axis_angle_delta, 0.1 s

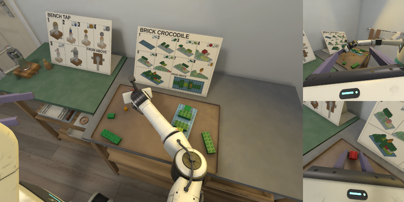R 672 164 29, 57 52 -64, 67 -74 0, 46. L 288 335 265, 66 -75 -7, -71 -65 29, 128. Base. Camera 206 -178 692, 54 27 -80, 44 -90 -1

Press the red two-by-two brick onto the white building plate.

right position: 0.0 0.0 -0.1; rotation: -0.37 0.82 -0.44 0.1; gripper: 0.6
left position: 0.0 0.0 0.0
base: 0.0 0.0 0.0
